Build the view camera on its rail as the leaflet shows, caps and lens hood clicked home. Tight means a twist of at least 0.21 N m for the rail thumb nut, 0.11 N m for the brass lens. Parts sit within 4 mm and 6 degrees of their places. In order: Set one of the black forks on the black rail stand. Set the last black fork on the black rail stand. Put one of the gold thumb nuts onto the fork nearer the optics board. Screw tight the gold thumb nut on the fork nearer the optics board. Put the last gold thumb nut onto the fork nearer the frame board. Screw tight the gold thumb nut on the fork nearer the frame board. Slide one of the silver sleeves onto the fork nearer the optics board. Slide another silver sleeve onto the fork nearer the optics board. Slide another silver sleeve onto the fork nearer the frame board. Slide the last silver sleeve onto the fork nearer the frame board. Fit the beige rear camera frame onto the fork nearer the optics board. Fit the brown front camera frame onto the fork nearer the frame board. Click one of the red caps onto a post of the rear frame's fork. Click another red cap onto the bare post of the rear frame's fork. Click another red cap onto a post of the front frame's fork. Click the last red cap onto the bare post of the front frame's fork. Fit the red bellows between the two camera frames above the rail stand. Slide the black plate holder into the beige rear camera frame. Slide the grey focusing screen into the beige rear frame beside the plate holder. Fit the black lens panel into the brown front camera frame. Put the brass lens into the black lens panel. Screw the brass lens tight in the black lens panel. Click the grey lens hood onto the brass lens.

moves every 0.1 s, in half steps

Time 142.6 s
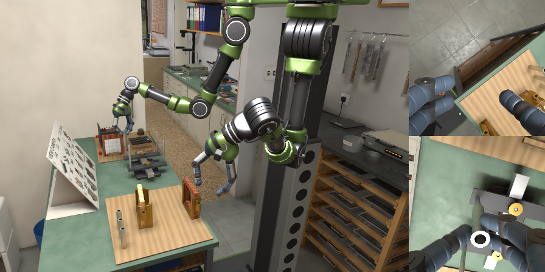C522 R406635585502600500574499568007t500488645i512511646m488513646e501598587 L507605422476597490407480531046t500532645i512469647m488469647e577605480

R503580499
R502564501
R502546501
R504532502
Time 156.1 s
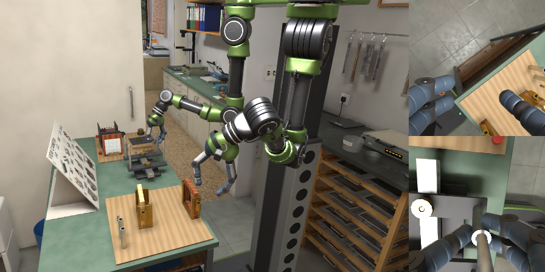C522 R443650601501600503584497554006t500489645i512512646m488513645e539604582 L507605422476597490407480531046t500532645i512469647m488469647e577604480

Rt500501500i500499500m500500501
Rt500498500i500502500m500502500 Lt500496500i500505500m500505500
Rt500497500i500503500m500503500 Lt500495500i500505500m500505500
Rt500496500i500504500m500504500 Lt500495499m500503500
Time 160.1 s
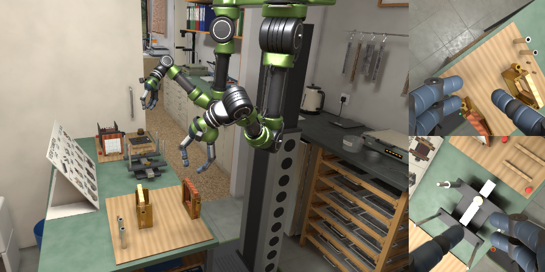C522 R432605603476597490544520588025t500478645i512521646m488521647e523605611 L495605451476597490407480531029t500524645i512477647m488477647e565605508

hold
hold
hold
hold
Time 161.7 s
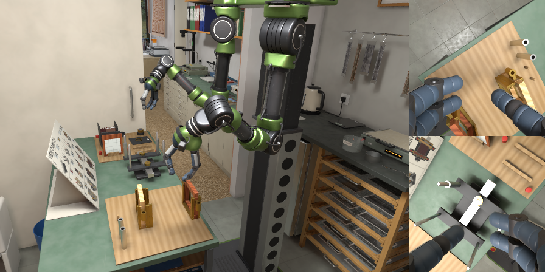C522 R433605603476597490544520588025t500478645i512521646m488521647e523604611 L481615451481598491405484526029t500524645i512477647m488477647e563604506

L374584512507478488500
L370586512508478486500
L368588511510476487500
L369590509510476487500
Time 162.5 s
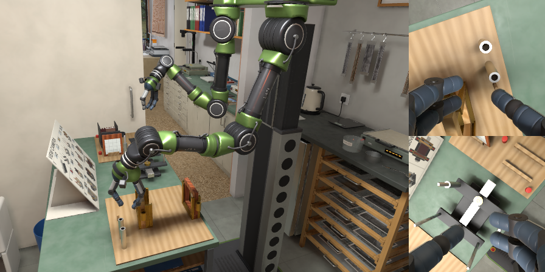C522 R432605603476597490544520588025t500478645i512521646m488521647e523604611 L439646454499600499400499500029t500524645i512477647m488477647e537598494

L442568505503490497500
L468548504
L487528501
L497512501499498502500
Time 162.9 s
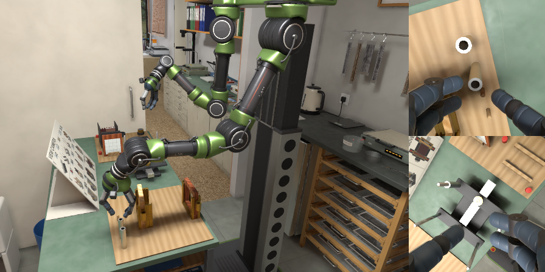C522 R432605603476597490544520588025t500478645i512521646m488521647e523605611 L433654455500600500400500497029t500524645i512477647m488477647e529595492

hold
hold
hold
L501510498
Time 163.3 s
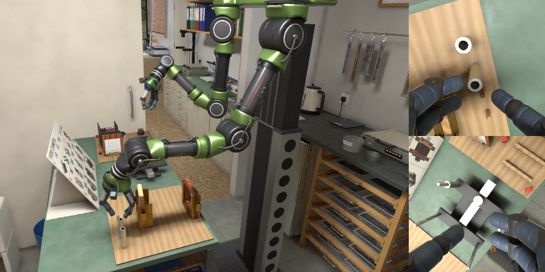C522 R433605603476597490544520588025t500478645i512521646m488521647e523604611 L433654455500600500400500496029t500524645i512477647m488477647e529595492

L501522498502500501500
L501536498
L503540499
L503538499
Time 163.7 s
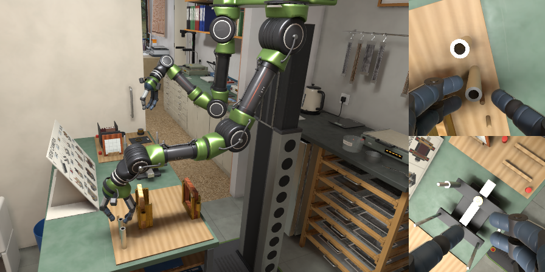C522 R433605603476597490544520588025t500478645i512521646m488521647e523604611 L433660455500600501400500496029t500524645i512477647m488477647e529595491

L504530502t500496500i500505500m500505500
L504518502t500495500m500506500
Lt500495500i500505500
Lt500495500i500506500m500506500
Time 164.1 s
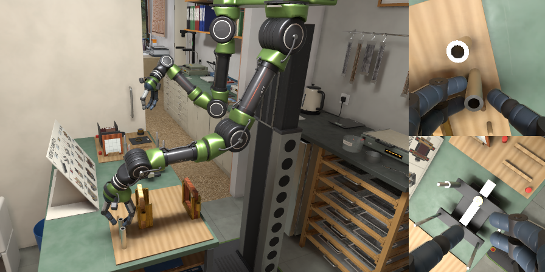C522 R433605603476597490544520588025t500478645i512521646m488521647e523604611 L433664455500600501400500496021t500520645i512481647m488482647e529595491

Lt500495500i500506500m500506500
Lt500495500i500506500m500506500
Lt500495500i500506500m500506500
Lt500495500i500506500m500506500
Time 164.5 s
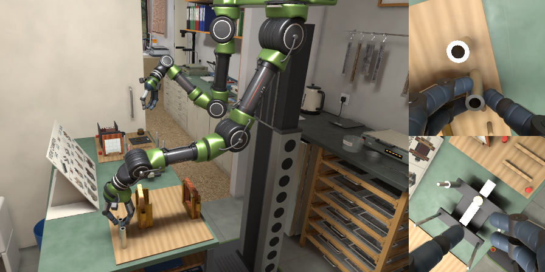C522 R433605603476597490544520588025t500478645i512521646m488521647e523604611 L433664455500600501400500496010t500515646i512488647m488487647e529595491

Lt500501500i500506500m500501500
Lt500497499i500502499m500503499
Lt500493497i500504498m500506497
Lt500489496i500505497m500508497
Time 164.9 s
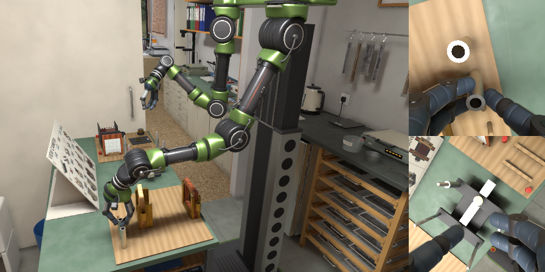C522 R433605603476597490544520588025t500478645i512521646m488521647e523604611 L433664455500600501400500496007t500514646i512490647m488489647e529595491

Lt500492497i500504498m500506498
Lm500506497
L502496501i500505498
L502484501
L500468500
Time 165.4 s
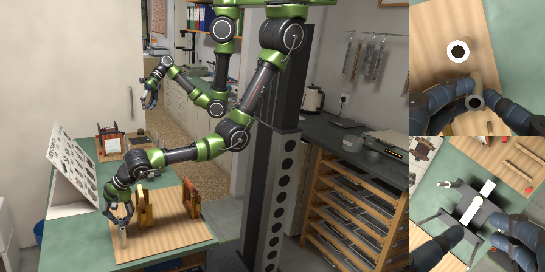C522 R433605603476597490544520588025t500478645i512521646m488521647e523605611 L433663455500600500400500496007t500513645i512490647m488489647e529595491

L498448506500502500500
L493432517501508498500
L479422547500522496500
L465418581500538494500
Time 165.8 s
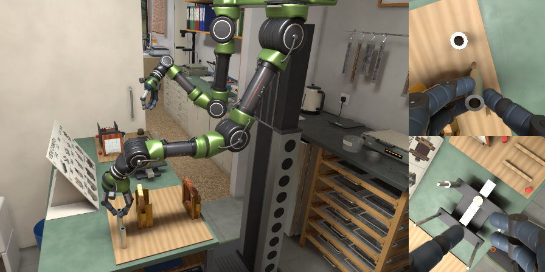C522 R433605603476597490544520588025t500478645i512521646m488521647e523604611 L432653457500600500400500501007t500513645i512490647m488489647e528595492

L454420613500554494500
L449424631501564492500
L453430643501570492500t500492497m500507498
L457432649500572494500t500491496i500507497m500508497
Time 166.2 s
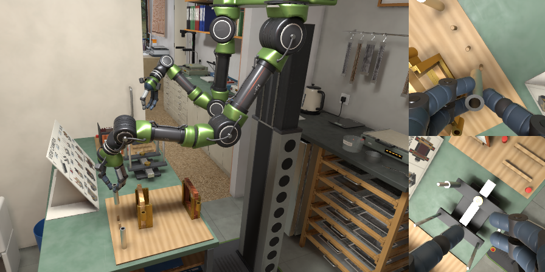C522 R433605603476597490544520588025t500478645i512521646m488521647e523604611 L424642475504600499405504529007t500513645i512490647m488489647e520591496

L464434654502572496500
L470436654502574496500t500491496m500509497
L477438657503576499500
L484440657503576499500
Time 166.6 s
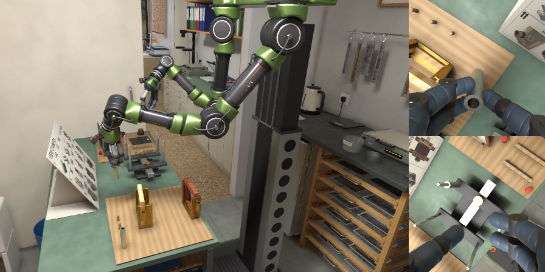C522 R432605603476597490544520588025t500478645i512521646m488521647e523604611 L417630504506600496430507571006t500512645i512490647m488489647e511587503

L492442659504576502500
L498444659504578502500
L505448659506578502500
L512452658507576503500
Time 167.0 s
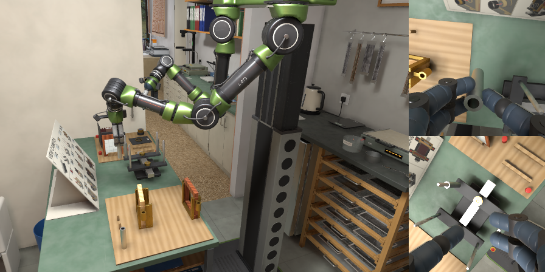C522 R432605603476597490544520588025t500478645i512521646m488521647e523604611 L415620531503600495468505595006t500512645i512490647m488489647e504581512

L517462649509572504500
L520474631509564504500
L517492596507548503500t500493497m500508496
L515506560506530502500t500494498i500506497m500507497
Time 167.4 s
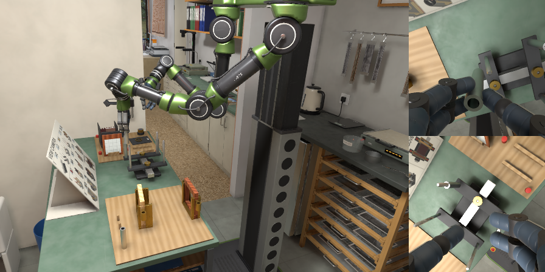C522 R432605604476597490544520588025t500478645i512521646m488521647e523604611 L418616554500600499507501600006t500513645i512490647m488489647e500576521

L510510530i500505498
L506504511502506501500t500494498
L504500502m500506498
hold
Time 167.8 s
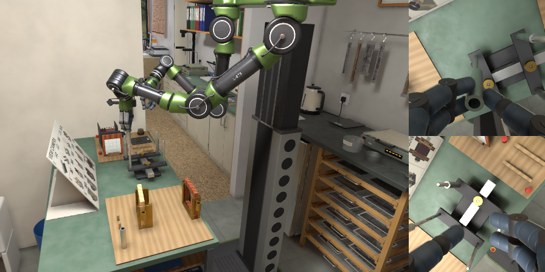C522 R432605603476597490544520588025t500478645i512521646m488521647e523604611 L418617558500600500513500599007t500513645i512490647m488489647e500576523

hold
hold
hold
L503498497
L504498495
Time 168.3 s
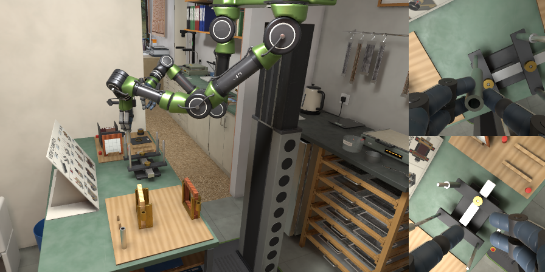C522 R432605603476597490544520588025t500478645i512521646m488521647e523604611 L418617558500600500513500599007t500513645i512490647m488489647e500576523

hold
hold
hold
L504506502496500498500
L504514502492500499500
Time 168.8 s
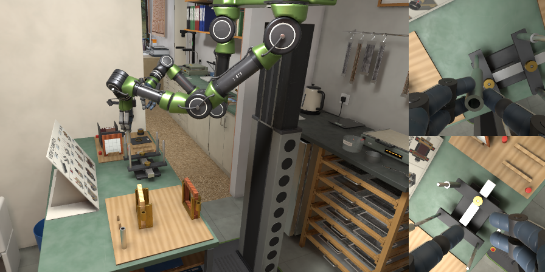C522 R432605603476597490544520588025t500478645i512521646m488521647e523604611 L418617558500600500513500599007t500513645i512490647m488489647e500576523

L504522502492500499500
L502526501
L503534499
L503546499
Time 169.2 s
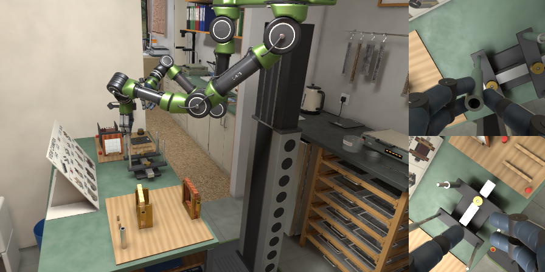C522 R432605603476597490544520588025t500478645i512521646m488521647e523604611 L418622558501600496513504599007t500513645i512490647m488489647e500576524

L505564498
L505582498
L504594500
L503596499
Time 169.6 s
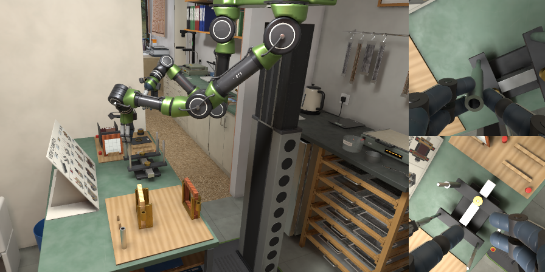C522 R432605603476597490544520588025t500478645i512521646m488521647e523605611 L419635558501600496513504599007t500513645i512490647m488489647e500576524

L503582499t500492497i500506497m500508497
L503566497t500491497i500507497
L503546499m500509496
L504532500
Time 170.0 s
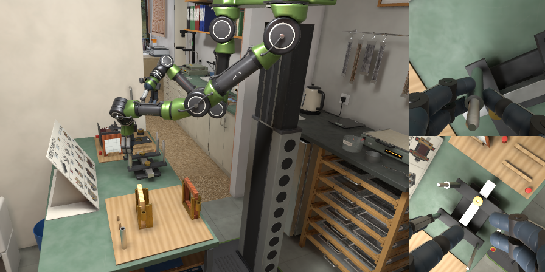C522 R432605603476597490544520588025t500478645i512521646m488521647e523604611 L418648558501600496513504599006t500513645i512490646m488489647e499574524

L504518500t500493497i500506498m500508497
Lt500494498i500505499m500506498
Li500505498
hold
hold
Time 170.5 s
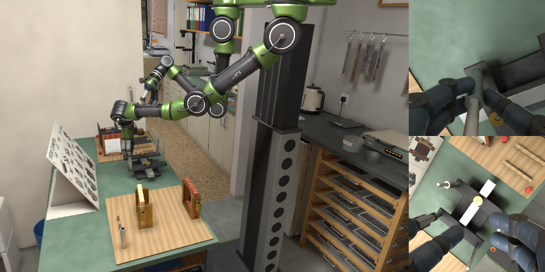C522 R432605603476597490544520588025t500478645i512521646m488521647e523604611 L418650558501600496513504599007t500513645i512490647m488489647e498574524

Lt500497499i500502499m500503499
Lt500499500i500500501m500500501
Lt500502500i500498500m500498500
Lt500503500i500497500m500497500
Lt500504499i500496499m500496499
Lt500508500i500490500m500491499
Lt500506500i500492500m500493499
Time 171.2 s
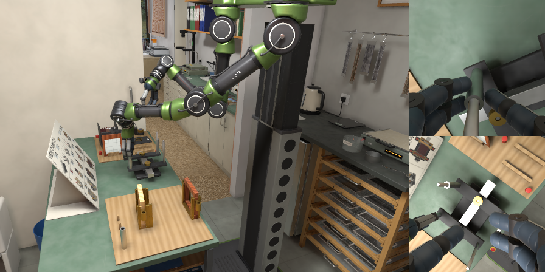C522 R432605603476597490544520588025t500478645i512521646m488521647e523605611 L419650558501600496513504599016t500518645i512485646m488484647e498574524

Lm500495500
Li500498500
hold
L503490499
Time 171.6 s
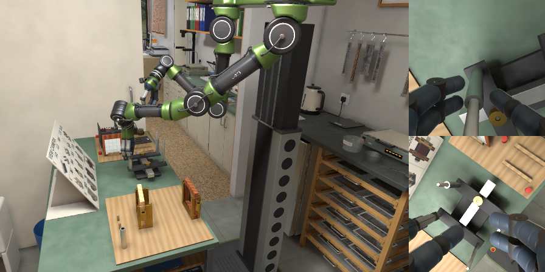C522 R432605603476597490544520588025t500478645i512521646m488521647e523604611 L419650558501600496513504599026t500522645i512479647m488479647e498574524

L503478499
L503452497500498500500
L504422495500496500500
L507396477501492503500
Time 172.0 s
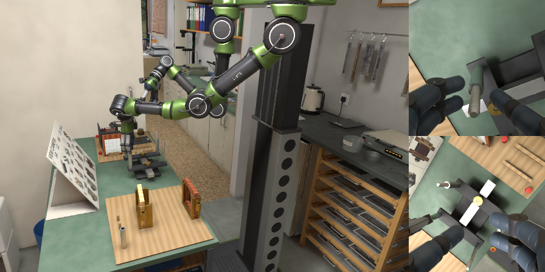C522 R432605603476597490544520588025t500478645i512521646m488521647e523605611 L418642558500600496512504599026t500522645i512479647m488479647e500576524

L512378449500486504500
L521386411502480505500t500502500i500498500m500498500
L526408377502476505500
L532440351501474507500
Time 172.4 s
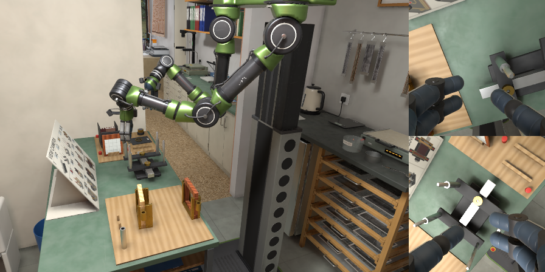C522 R433605603476597490544520588025t500478645i512521646m488521647e523604611 L421624543497600497500503600029t500523645i512478647m488478647e506583518

L533466339500472506500
L535484333499470508500
L535494333499468508500
L535498333499466508500
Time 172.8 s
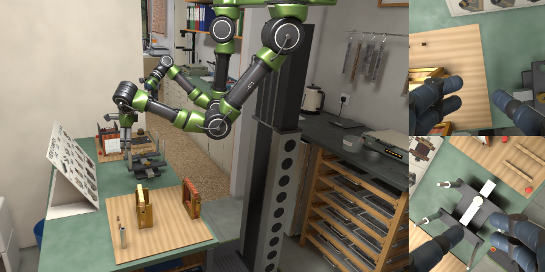C522 R432605603476597490544520588025t500478645i512521646m488521647e523605611 L427621515492600497482502598029t500524645i512477647m488477647e515590507

L535500333498466510500
L535500333498466510500
L533500334496466509500
L533502334496466509500
